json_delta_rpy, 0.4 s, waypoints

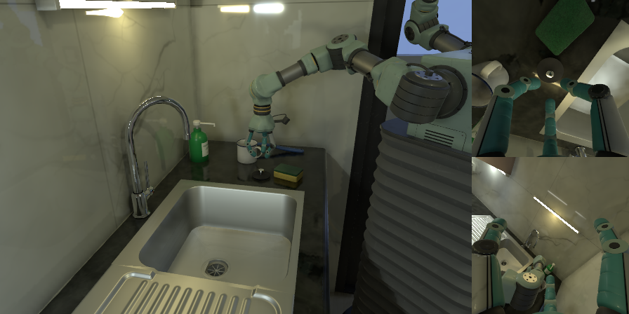R 330 59 1543, 31 95 -7, 95 -31 4, 142, tips 0 -82 147, 71 41 147, -71 41 147. L 536 298 951, 1 0 -100, -98 -19 -1, 37, tips 0 27 147, 23 -14 147, -23 -13 146. Camera -372 955 1434, 78 -47 -41, -52 -85 -2

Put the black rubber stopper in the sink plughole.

{"right": {"position": {"x": -0.4, "y": 0.2, "z": 0.1}, "rotation": {"roll": 0.0, "pitch": -0.1, "yaw": 0.0}}, "left": {"position": {"x": 0.5, "y": 1.8, "z": -76.4}, "rotation": {"roll": -0.3, "pitch": 0.6, "yaw": -1.5}, "thumb": {"thumb_x": 0.0, "thumb_y": -0.1, "thumb_z": 0.0}, "index": {"index_x": -0.3, "index_y": 0.1, "index_z": -0.1}, "middle": {"middle_x": -0.2, "middle_y": -0.2, "middle_z": 0.1}}}
